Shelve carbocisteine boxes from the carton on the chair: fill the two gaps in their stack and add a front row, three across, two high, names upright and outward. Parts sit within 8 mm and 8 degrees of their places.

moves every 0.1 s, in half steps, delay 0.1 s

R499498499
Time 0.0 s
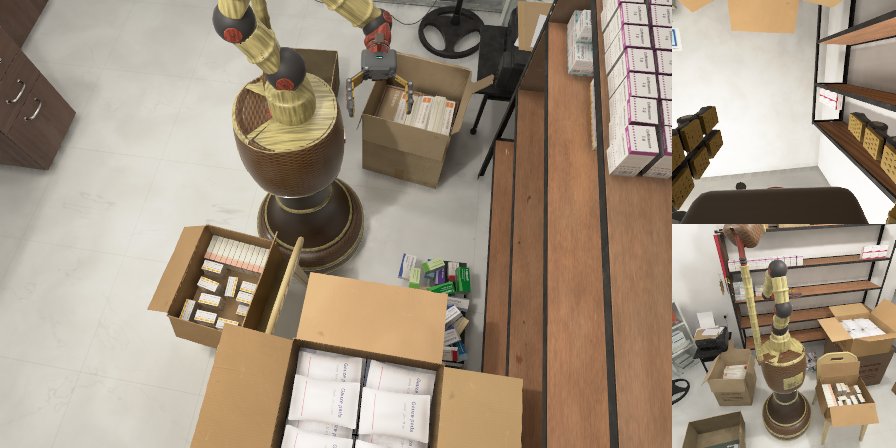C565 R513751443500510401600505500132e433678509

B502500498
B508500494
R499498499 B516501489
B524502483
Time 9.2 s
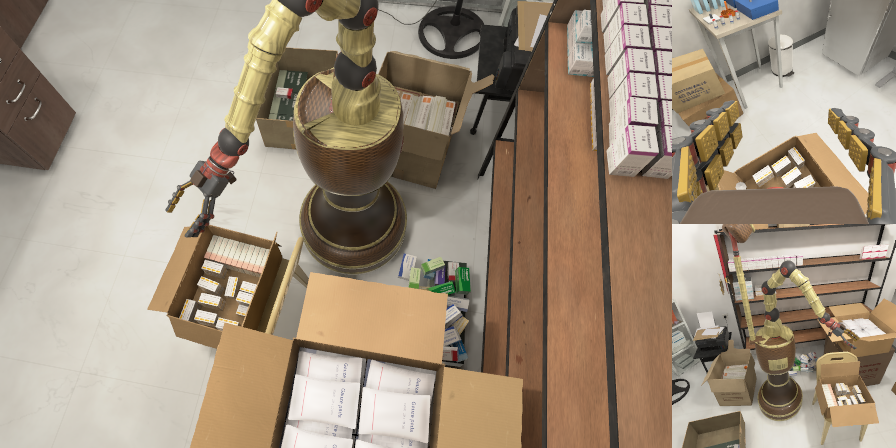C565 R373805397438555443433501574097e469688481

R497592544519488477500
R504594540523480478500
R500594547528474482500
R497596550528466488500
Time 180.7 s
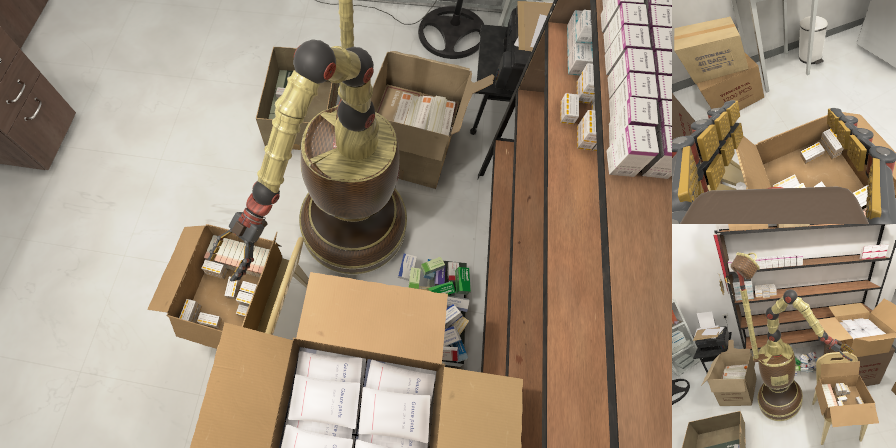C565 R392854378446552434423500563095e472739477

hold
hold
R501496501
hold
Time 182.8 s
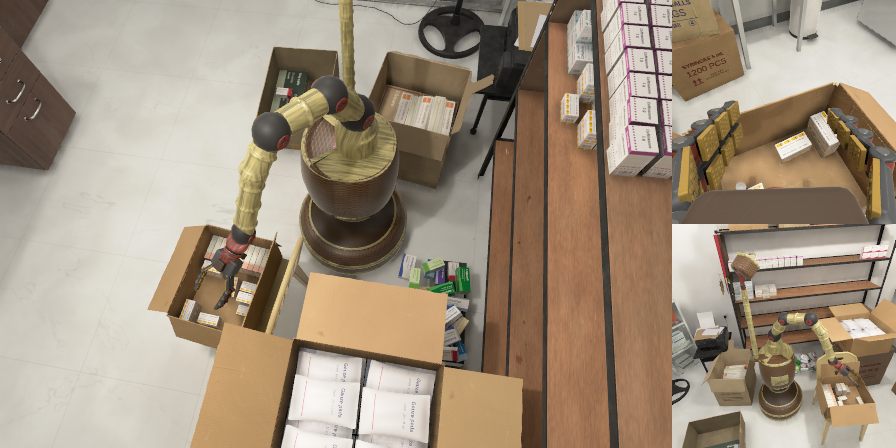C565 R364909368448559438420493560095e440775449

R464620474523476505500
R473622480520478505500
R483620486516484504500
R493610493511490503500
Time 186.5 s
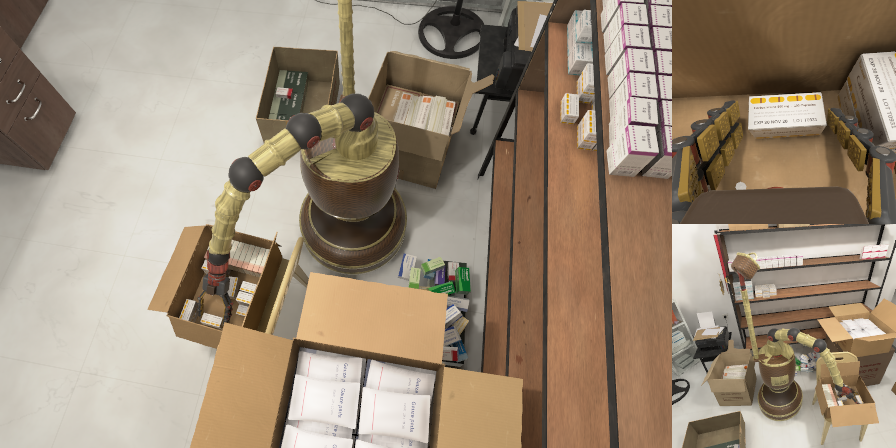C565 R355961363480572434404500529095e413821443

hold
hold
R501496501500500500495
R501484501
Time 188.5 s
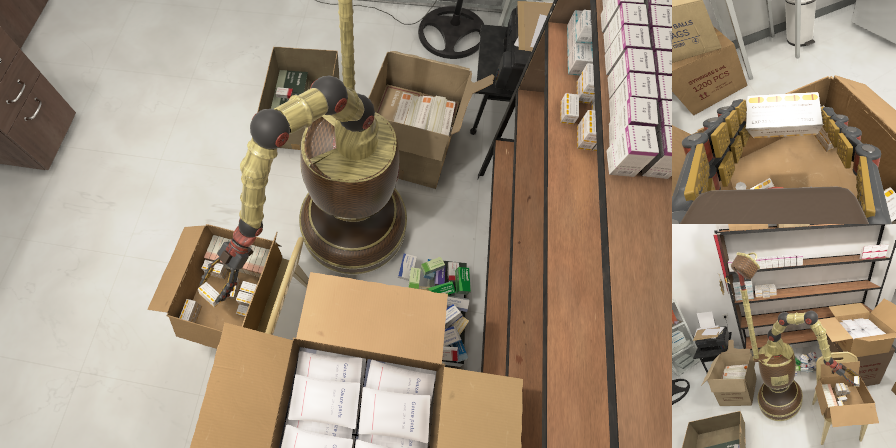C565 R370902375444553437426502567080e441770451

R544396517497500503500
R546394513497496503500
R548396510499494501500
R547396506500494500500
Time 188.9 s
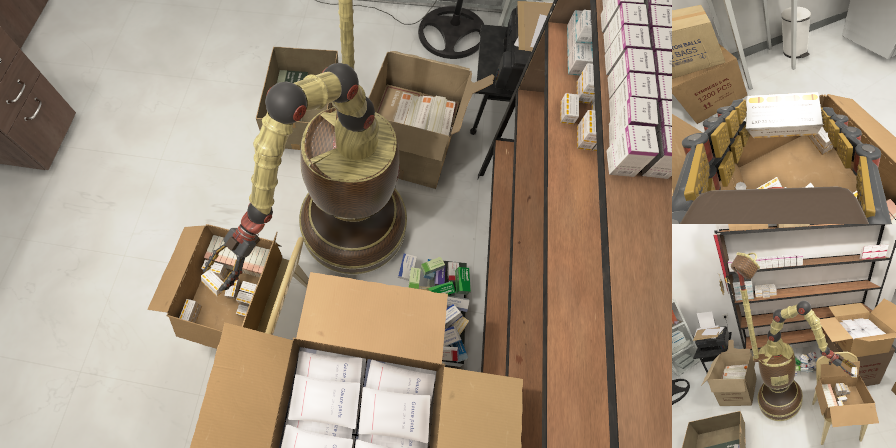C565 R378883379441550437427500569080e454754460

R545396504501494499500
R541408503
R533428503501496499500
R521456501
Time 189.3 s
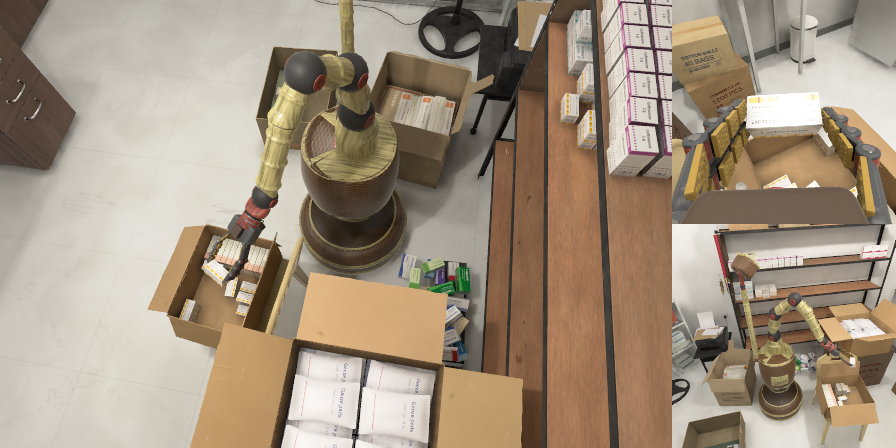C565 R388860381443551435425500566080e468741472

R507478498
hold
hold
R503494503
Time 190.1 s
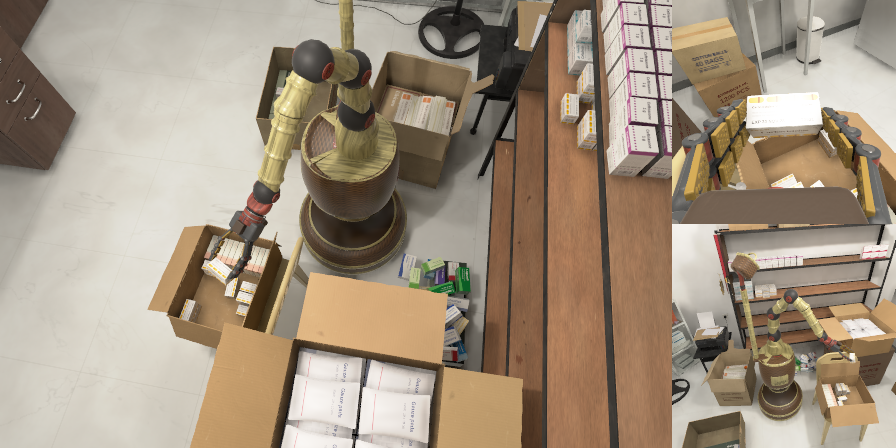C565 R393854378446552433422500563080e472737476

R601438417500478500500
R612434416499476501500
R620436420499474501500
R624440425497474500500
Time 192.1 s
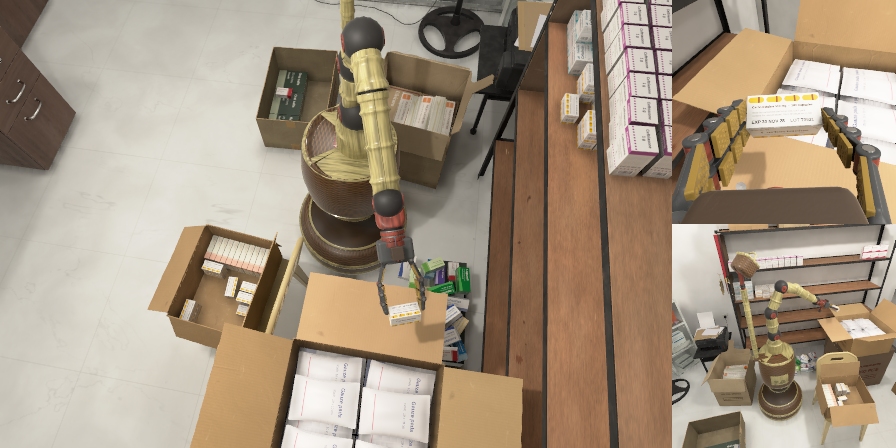C565 R531813335515550415402500483080e503728484

R567482519506488500500
R556486520506490500500
R553486520506490503500
R556482520506490503500
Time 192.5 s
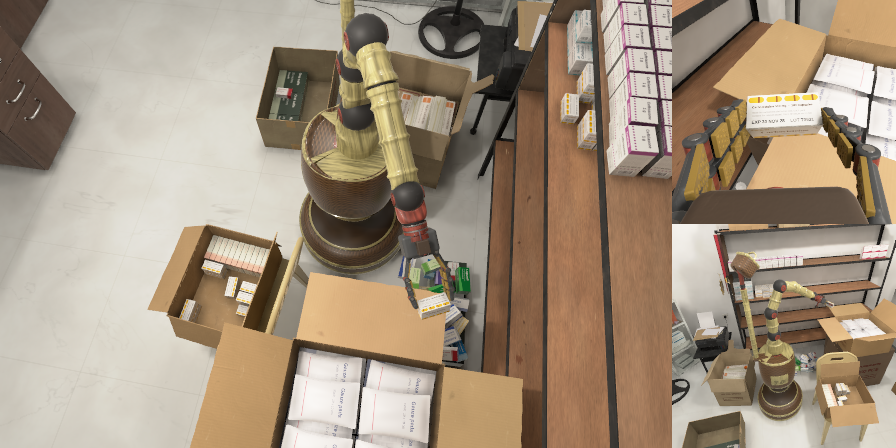C565 R547810339523554419404500473080e505727486

R583472535506486503500
R612460554504480501500
R626452570503476500500
R629448579501476499500
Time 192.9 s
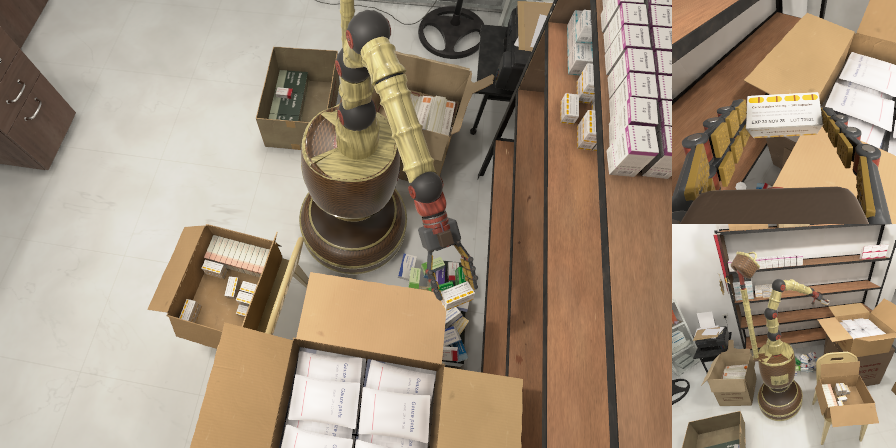C565 R564805346529558424407499464080e507726489

R624446584501474499500
R617448592500474497500
R613452599500474497500
R609456606499474499500
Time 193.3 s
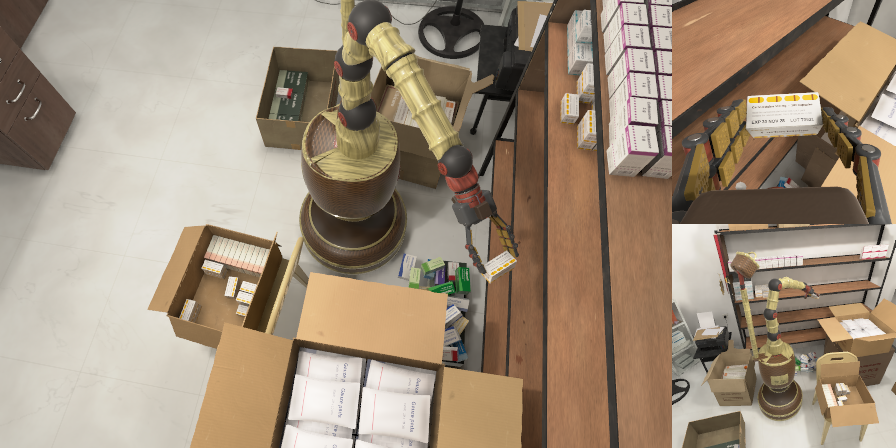C565 R589796362542558430414500448080e507725496

R603460612499472499500
R599466619500472497500
R590472626500472497500
R579476635500472497500
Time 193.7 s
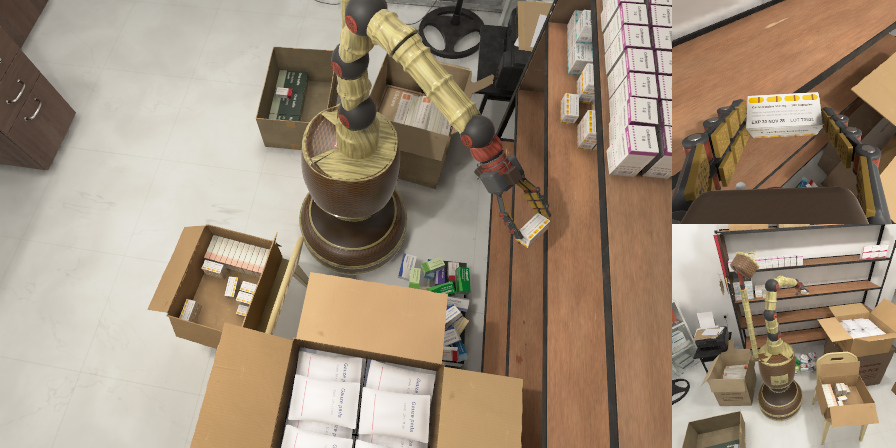C565 R611788385554557439425500434080e505724502

R565480641500472497500
R551480647501472499500
R539482650501472499500
R531482653500472500500
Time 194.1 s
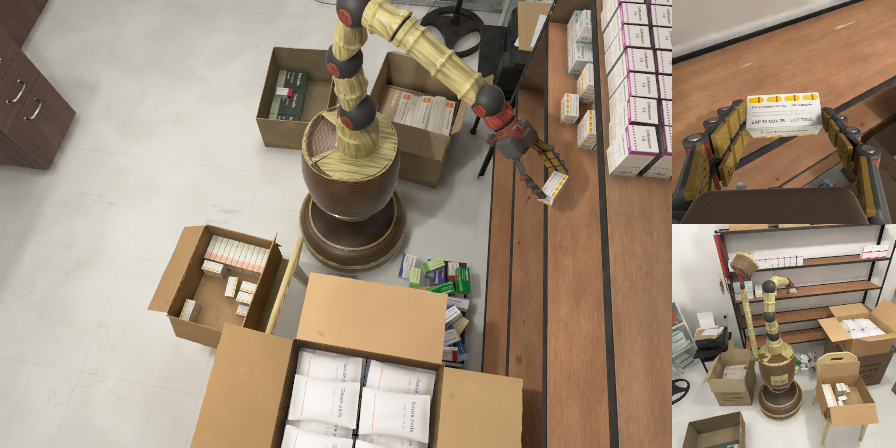C565 R626784413565557449439500421080e498724509

R525486654501472501500
R524488655503470503500
R525492654504468504500
R528494653506468506500
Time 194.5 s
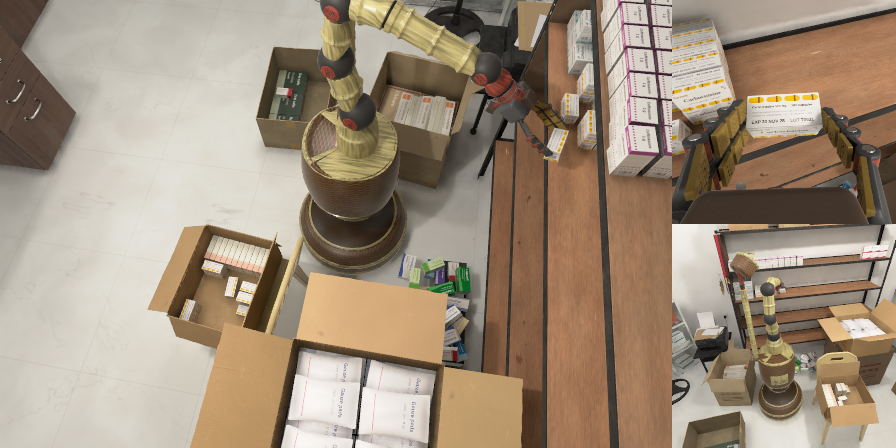C565 R632782445573557463455499411080e488724514

R537496648506470511500
R542498639507474515500
R537502609507480515500
R526504577506486511500
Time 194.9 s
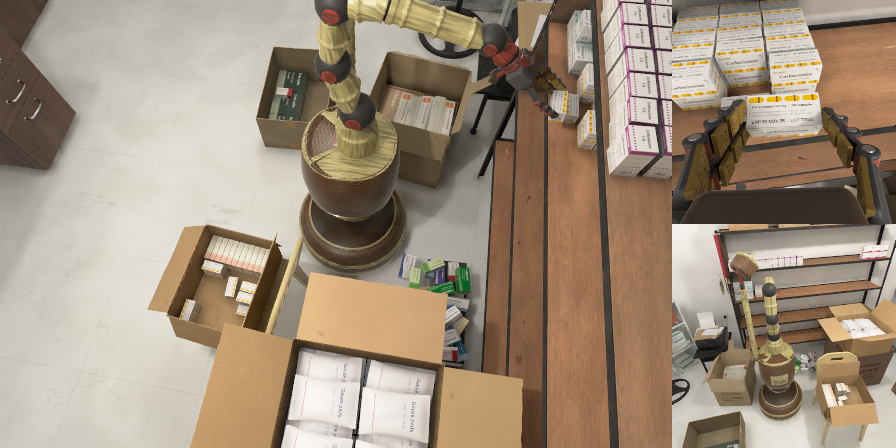C565 R639781475574564479474499404080e487724511

R512500539503492506500
R502496513
hold
hold
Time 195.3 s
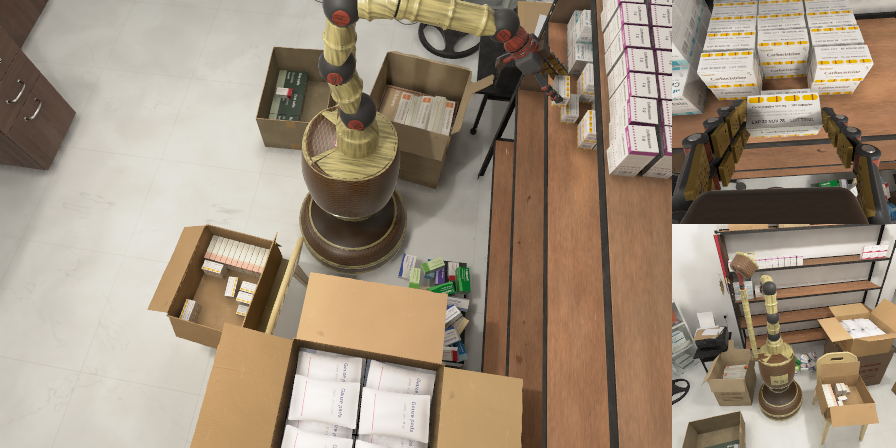C565 R643782486571568485480500402080e490723510

hold
hold
R496498496
R494498494
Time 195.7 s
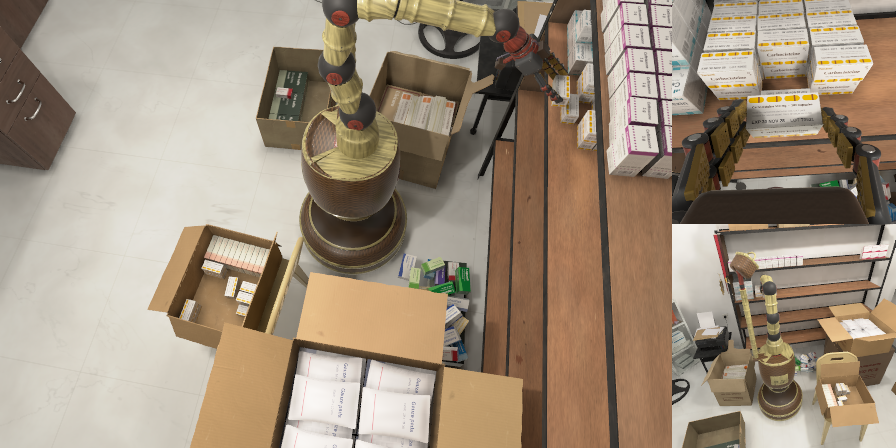C565 R643782486572568485480500402080e490723510

hold
hold
hold
R520506494502500504500
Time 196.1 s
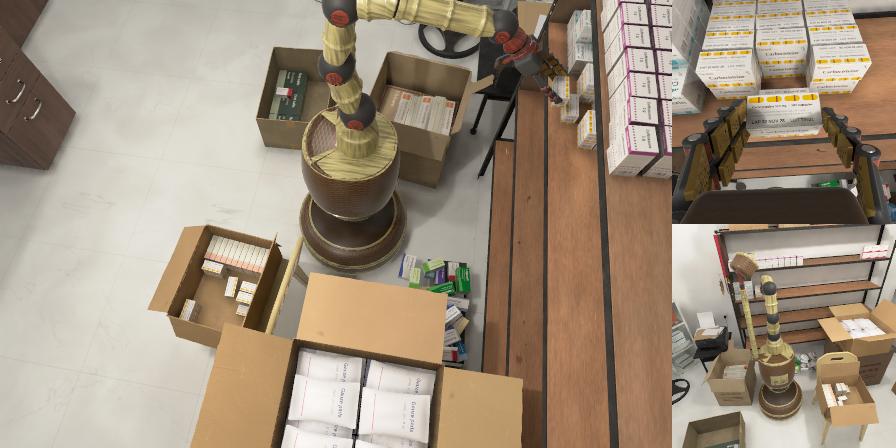C565 R643782485572568485480500402080e490724510

R542514488500502508500
R560522483502502510500
R559522484500502506500
R535518489
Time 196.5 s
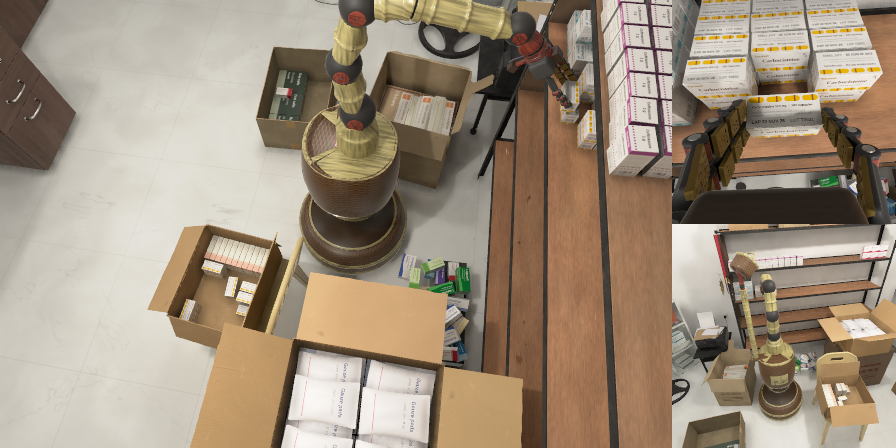C565 R653786483567573485479500402080e501723508

R511512497500500500510
R497502500500500500507
R496502499500500500500
hold
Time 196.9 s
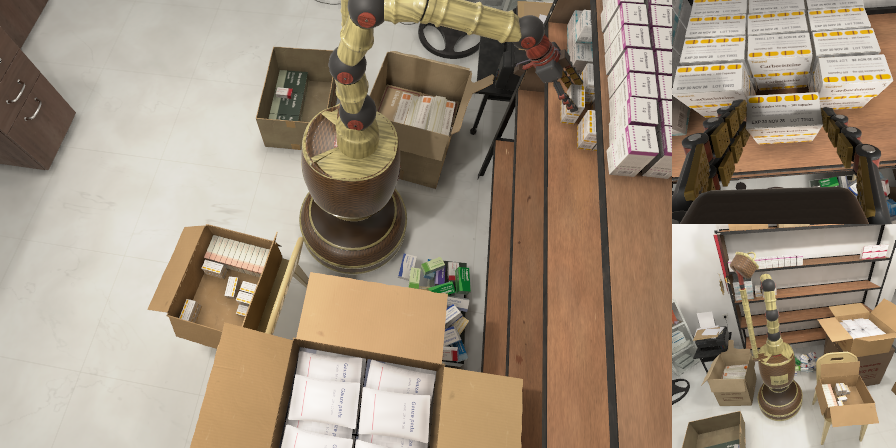C565 R656788482567573485478499402080e507723507

hold
hold
R493494499
R475494504
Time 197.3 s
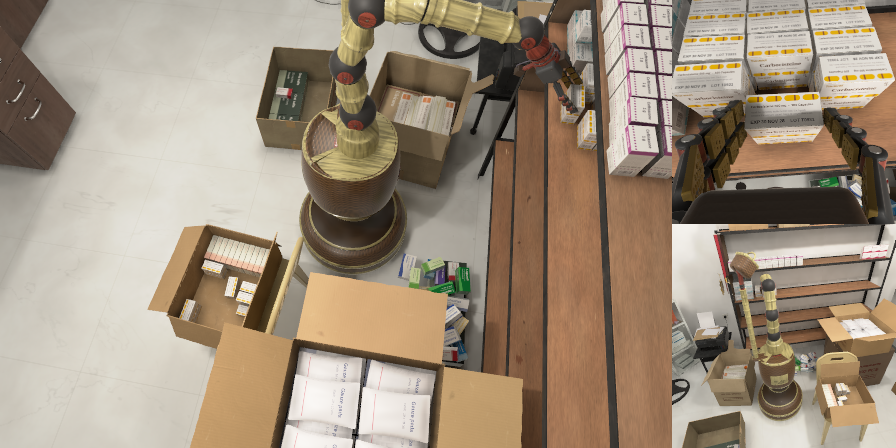C565 R656789482567573485478499402087e507724507

R455494507
R445492509
R449492507
R469496504
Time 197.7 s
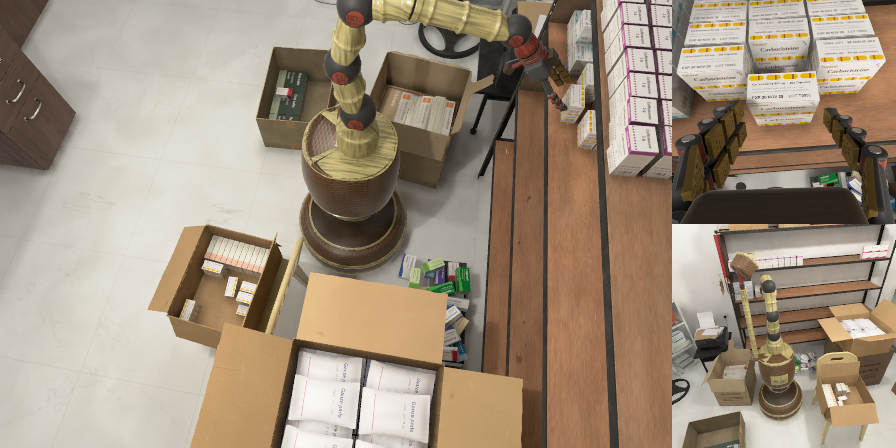C565 R649788484567573485478499402087e499723508

hold
hold
hold
hold
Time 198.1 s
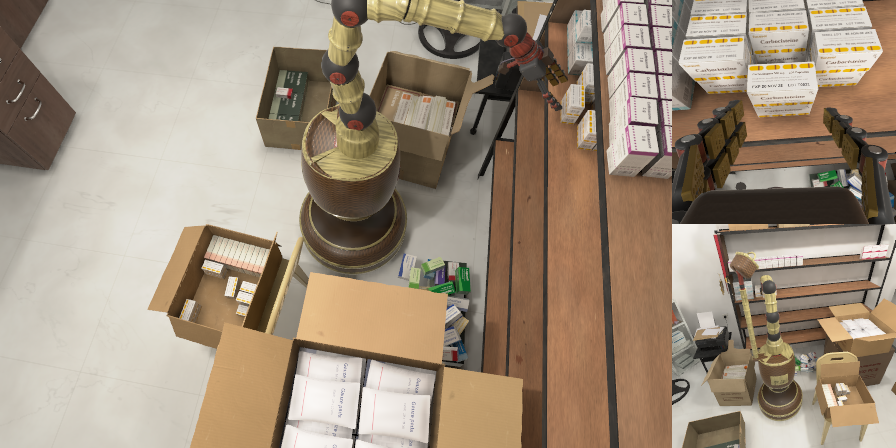C565 R645788484567573485478499402087e496723509

hold
R493494499
hold
hold
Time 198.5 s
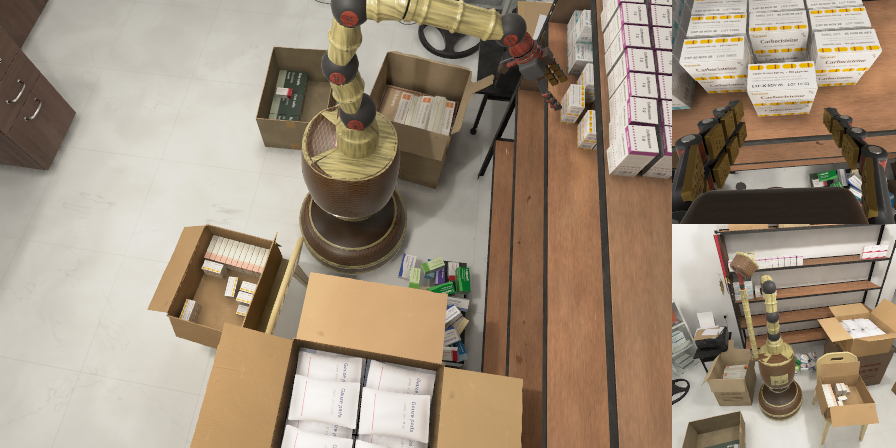C565 R645788484567573485478499402087e496723509

R496496499
hold
hold
R500510497502494504466
R503524497502488510500
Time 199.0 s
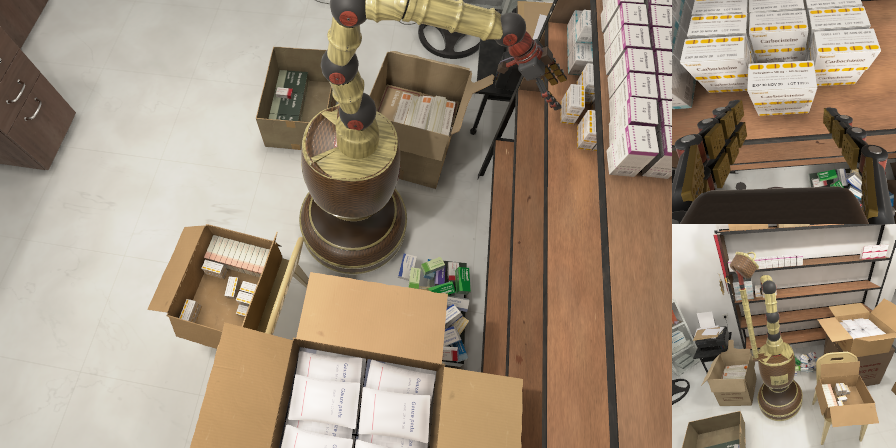C565 R645788485566573485479499402087e495723509

R504534496502486513500
R504532496503486511500
R501532496503486511500
R503528497502486510500
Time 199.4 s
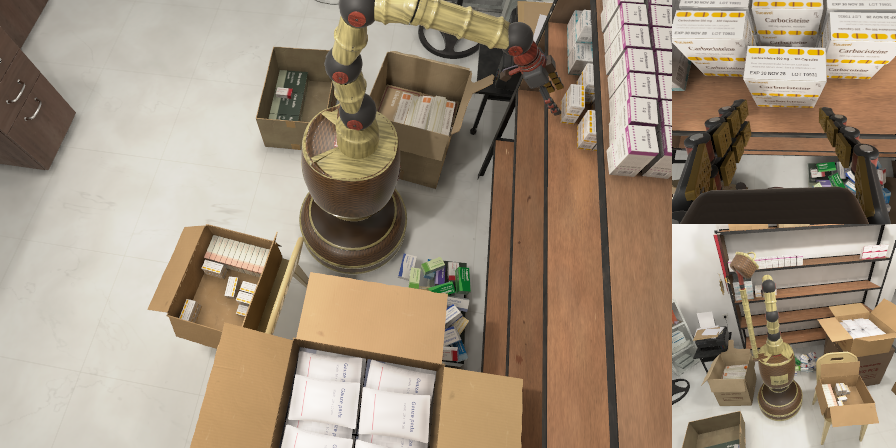C565 R646795484561579493489500401074e501723508

R508526497502488510500
R514518494502492507500
R520508494502496504500
R522500494
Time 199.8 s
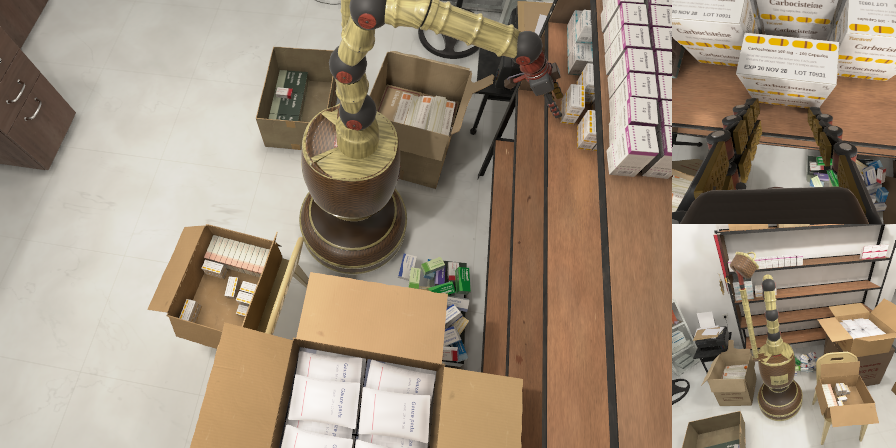C565 R649800483556583498496500400053e508724507

R525496494
R525498494
R525498494
R527498492
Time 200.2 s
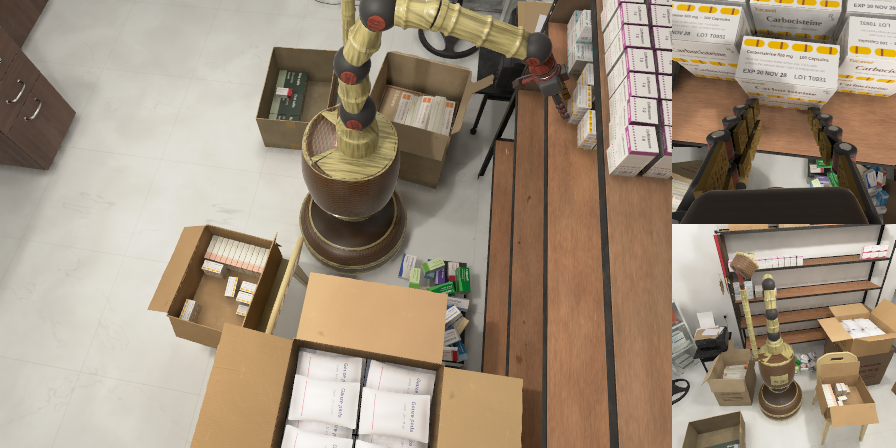C565 R654801482556583499497501400053e514724505

R525496494
R522496494
R515496495
R507496496
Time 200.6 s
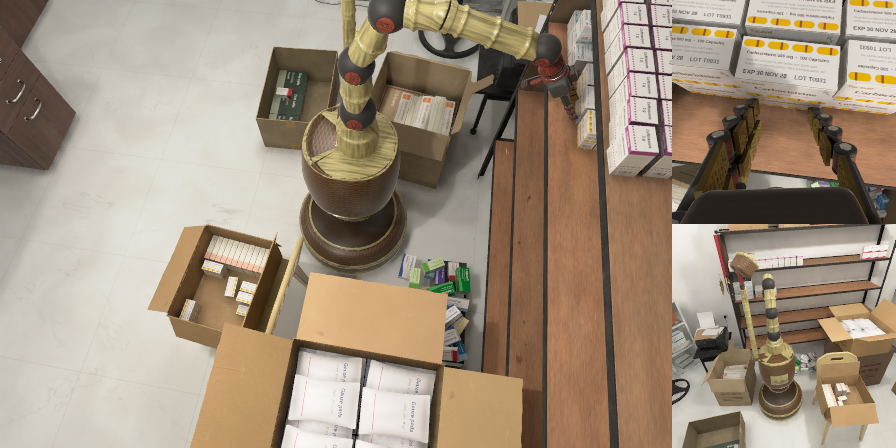C565 R659801481556583499497501400053e519725504

R493494499
R482492502
R476490505
R477490503
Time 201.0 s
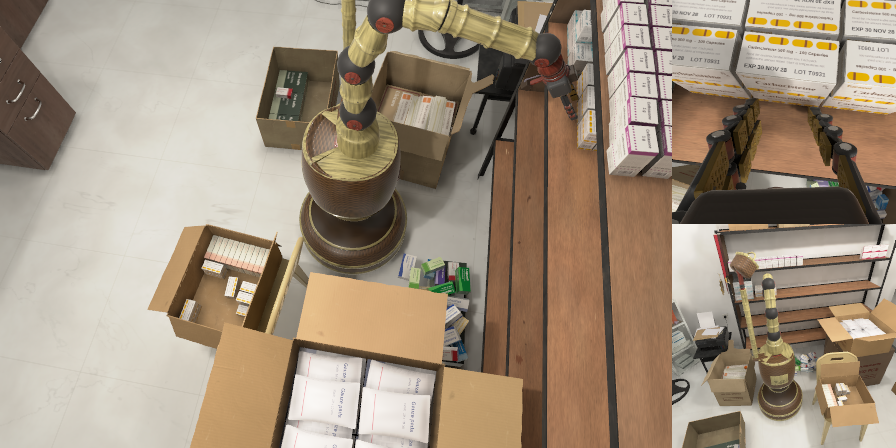C565 R658800481556583498497500400053e519725504

hold
hold
hold
hold
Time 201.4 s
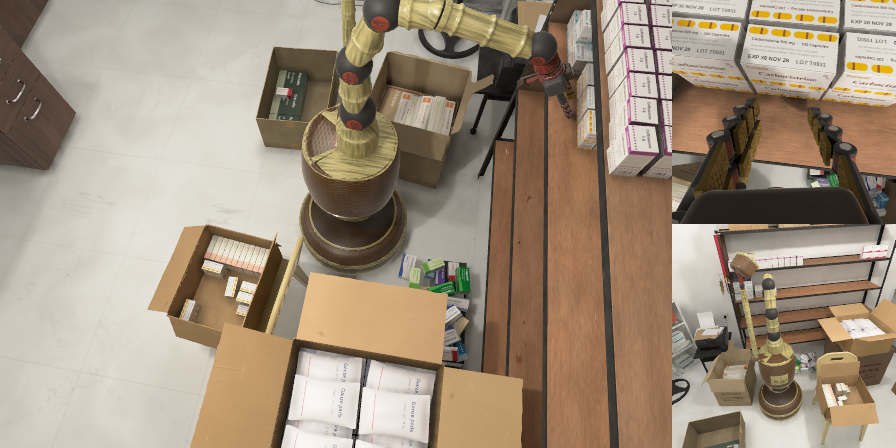C565 R656799482556583498497500400053e516725505

R496496499
hold
R489492500499502499540
R475484504498504493540
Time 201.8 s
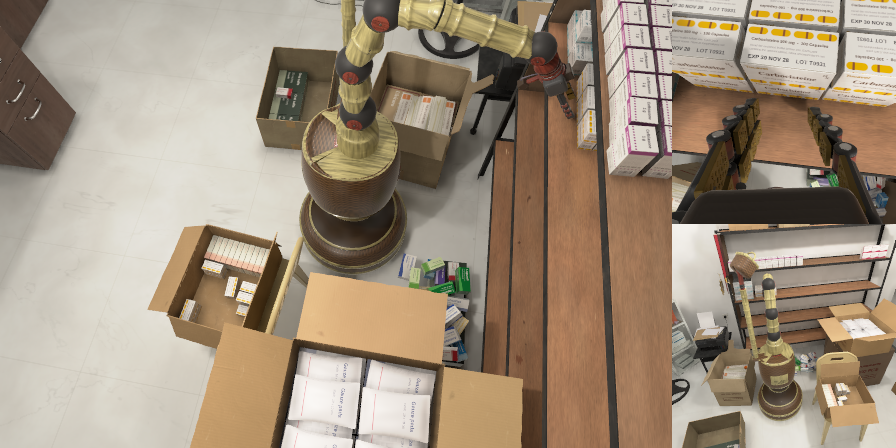C565 R656799482556583498496500400053e516725505

R456470508498506487540
R437458512498508482540
R430454513498510479540
R427454513498512479540
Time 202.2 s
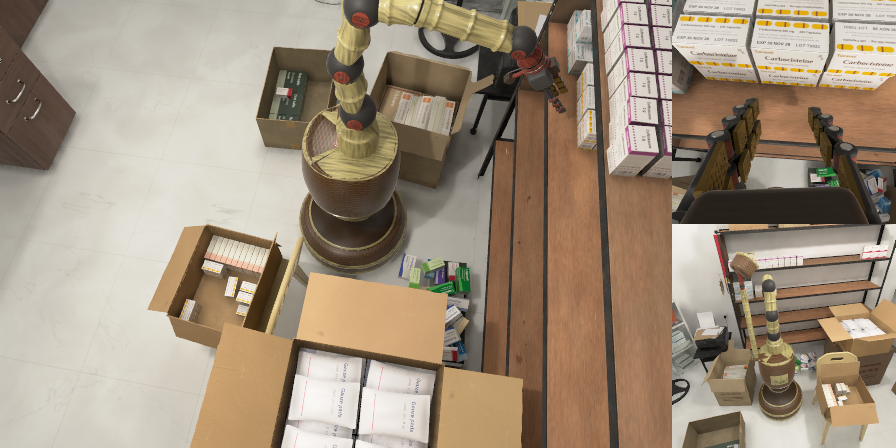C565 R647793484564577494491499400057e503723508

R430454513498512479540
R431454515497512480540
R439460512497510483540
R454468508498508487540
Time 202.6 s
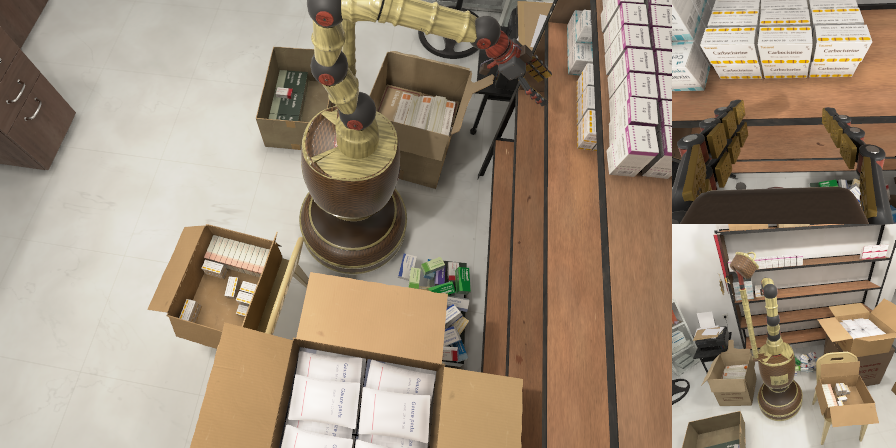C565 R632784487574565486483499402089e481725511

R472482504501504493500
R487492499
R496496499500500500500
hold
